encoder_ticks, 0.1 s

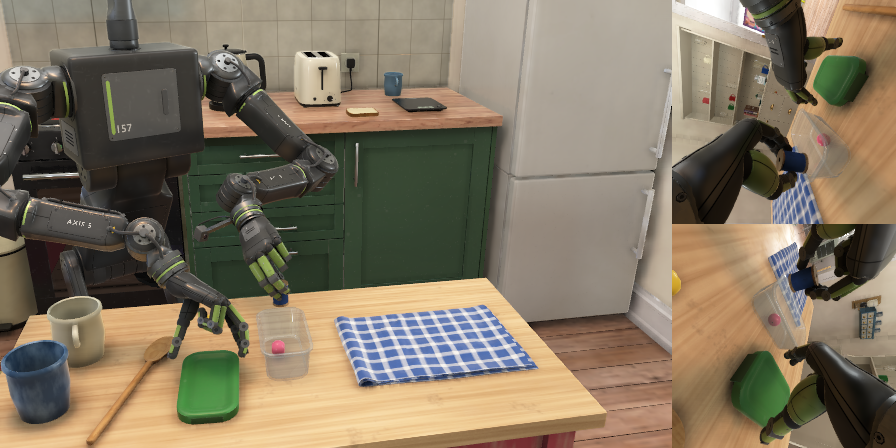R joints 65 34 -91 90 29 -42 10, 582 -100 56, 46 -27 -84, 50 87 -1, 96, tips 13 -13 123, 23 108 123, 5 105 126, -10 42 57, -22 41 53. L joints 46 27 -70 106 -4 -72 32, 545 71 110, 50 35 -80, -78 57 -24, 24, tips 15 -27 124, 24 -67 125, 6 -65 125, -10 -42 56, -22 -42 51. Torso joints 427. Camera 1485 -486 674, -75 55 -37, 59 81 0
2787,2431,1018,3076,2379,1576,2163,96,13,-13,123,23,108,123,5,105,126,-10,42,57,-22,41,53,2571,2350,1247,3251,1998,1225,2408,24,15,-27,124,24,-67,125,6,-65,125,-10,-42,56,-22,-42,51,427

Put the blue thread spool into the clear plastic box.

2847,2429,986,3007,2619,1634,2048,96,14,-12,123,23,107,124,6,106,125,-10,41,62,-21,39,58,2615,2275,1259,3107,2039,1277,2394,9,16,-40,121,23,-58,123,6,-61,123,-10,-42,56,-21,-41,51,427
